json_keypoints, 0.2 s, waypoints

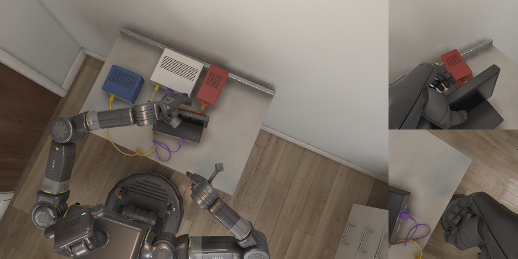R 330 -244 201, 23 69 -69, -15 -68 -72, 22, tips 15 28 125, 24 65 125, 6 65 125, -10 40 66, -21 39 60. L 559 -142 236, -11 -35 -93, -98 19 4, 58, tips 16 -11 124, 21 -84 126, 4 -83 125, -12 -82 121, -27 -83 110. Base. Camera 343 -252 1363, 14 4 -99, 29 -96 0
{"right": {"points": [301.8, -326.7, 283.5, 332.8, -230.2, 215.8, 326.6, -258.5, 185.6], "thumb": [15.4, 28.3, 124.6], "index": [23.5, 65.0, 125.1], "middle": [6.5, 65.3, 125.4], "ring": [-9.8, 40.1, 65.8], "little": [-21.5, 38.9, 59.6]}, "left": {"points": [572.2, -99.4, 347.6, 521.2, -134.1, 237.6, 597.6, -149.2, 234.5], "thumb": [15.9, -10.8, 124.2], "index": [21.0, -84.2, 125.6], "middle": [3.5, -83.1, 125.1], "ring": [-12.4, -81.6, 121.4], "little": [-27.2, -82.7, 109.8]}, "base": [0.0, 0.0, 0.000]}

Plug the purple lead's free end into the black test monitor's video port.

{"right": {"points": [301.5, -326.7, 283.2, 332.6, -230.2, 215.8, 326.4, -258.7, 185.2], "thumb": [15.2, 28.0, 124.7], "index": [23.6, 64.5, 125.3], "middle": [6.5, 65.1, 125.3], "ring": [-9.8, 40.0, 65.5], "little": [-21.0, 39.0, 58.9]}, "left": {"points": [569.6, -75.5, 396.4, 518.4, -109.9, 285.9, 597.3, -125.5, 283.4], "thumb": [15.7, -9.8, 124.2], "index": [20.6, -84.0, 125.6], "middle": [3.6, -84.0, 125.1], "ring": [-12.4, -84.9, 121.2], "little": [-27.4, -85.7, 109.0]}, "base": [-0.1, 0.1, 0.000]}
